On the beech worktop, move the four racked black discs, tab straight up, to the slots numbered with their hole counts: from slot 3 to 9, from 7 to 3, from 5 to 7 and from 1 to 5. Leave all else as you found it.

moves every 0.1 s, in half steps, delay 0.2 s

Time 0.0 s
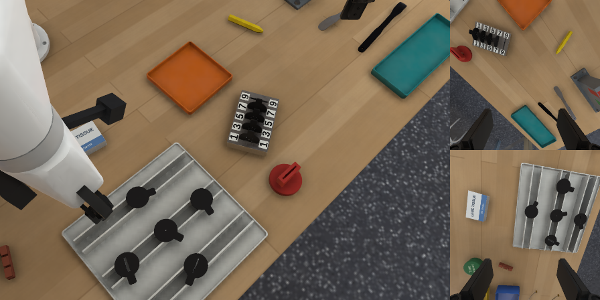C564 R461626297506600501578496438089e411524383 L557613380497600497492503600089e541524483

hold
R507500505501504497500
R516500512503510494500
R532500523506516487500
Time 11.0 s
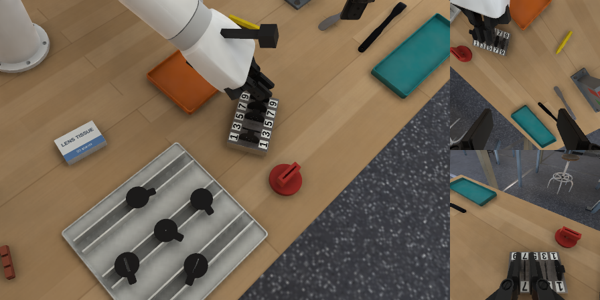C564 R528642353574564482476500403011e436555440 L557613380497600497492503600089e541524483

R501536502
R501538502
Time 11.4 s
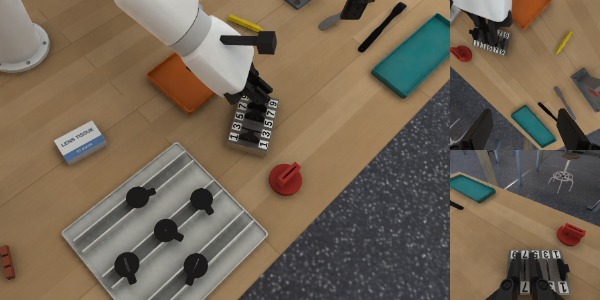C564 R528647353574565482476500403011e438557441 L557613380497600497492503600089e541524483

R500508500
hold
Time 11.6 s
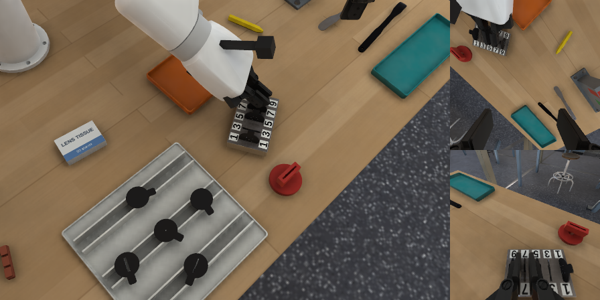C564 R528649353574564481476500403011e440559441 L557613380497600497492503600089e541524483

hold
hold
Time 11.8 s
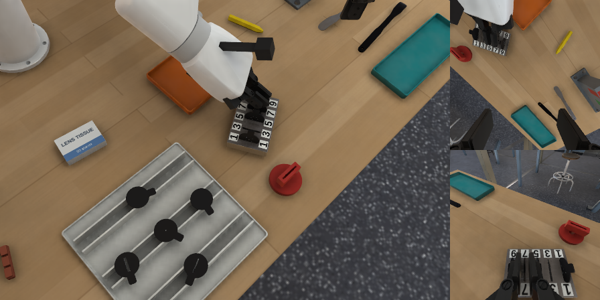C564 R528650353575564481476500403011e440560442 L557613380497600497492503600089e541524483

hold
hold
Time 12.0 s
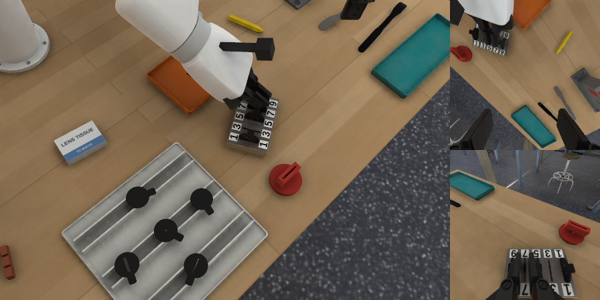C564 R528650353575564481476500403010e441560442 L557613380497600497492503600089e541524483

hold
hold
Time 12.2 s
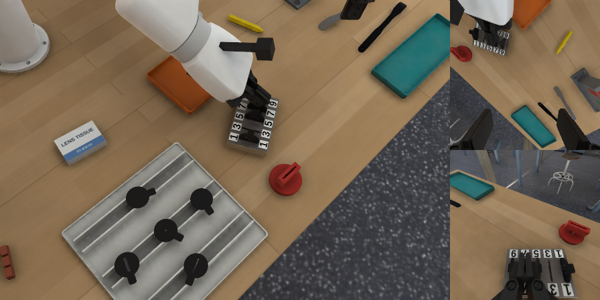C564 R528650353575564481476500403002e441560442 L557613380497600497492503600089e541524483

R500490500
R500478500
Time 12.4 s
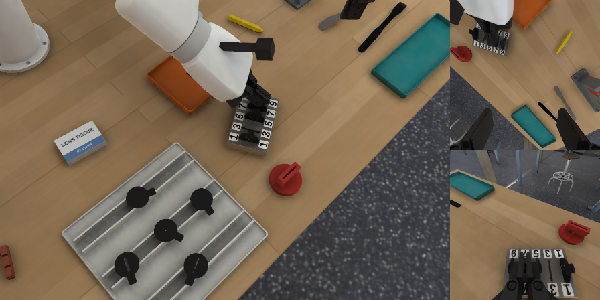C564 R528650353575564481476500403001e441560442 L557613380497600497492503600089e541524483

R500462500
R500452500
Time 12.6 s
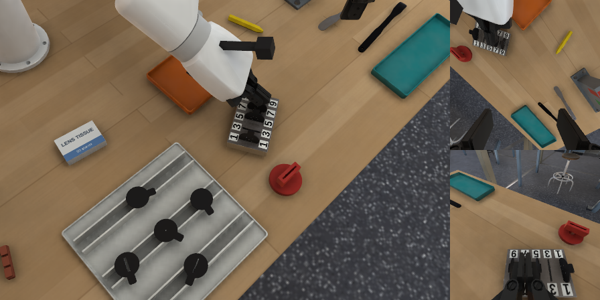C564 R528648353575564481476500403001e440560442 L557613380497600497492503600089e541524483

R497444495
R496446489e473462481
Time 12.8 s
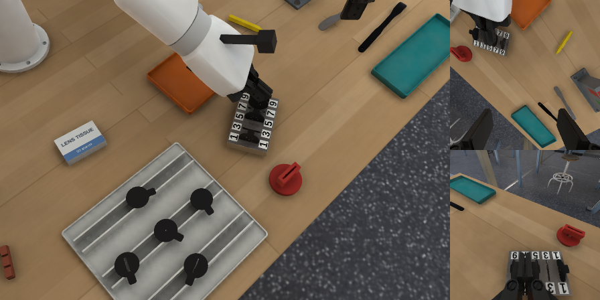C564 R528644353575564481476500403001e438557441 L557613380497600497492503600089e541524483

R493460476
R494478465
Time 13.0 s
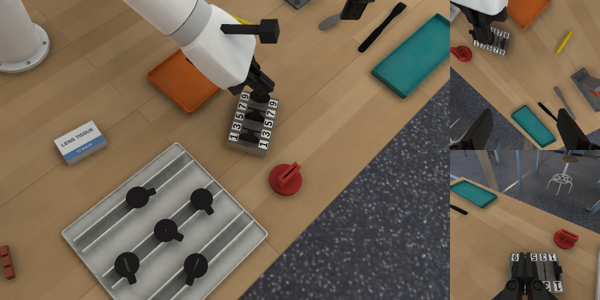C564 R528638352575564481476500403001e435554440 L557613380497600497492503600089e541524483

R490496458
R491508459
